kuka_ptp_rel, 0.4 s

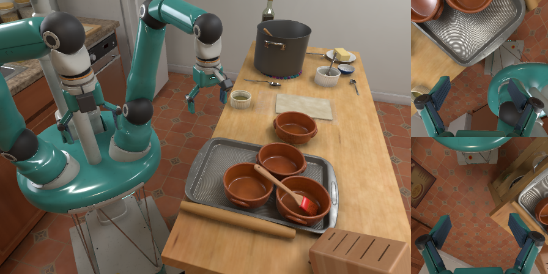R joints -48 26 66 -14 103 47, 371 19 281, 0 0 -100, 0 100 0, 96. L joints 5 -11 99 -20 90 -5, 315 346 219, 0 0 -100, 0 -100 0, 96. Torso joints 493. Camera 939 -4 700, -67 37 -64, 48 88 0

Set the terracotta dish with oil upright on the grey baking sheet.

R: PTP_REL {A1 0.01, A2 -0.22, A3 0.59, A4 0.02, A5 -0.36, A6 0.08}
L: PTP_REL {A1 0.16, A2 0.08, A3 0.16, A4 0.01, A5 -0.28, A6 -0.07}
SET_torso({t1 -35.5})
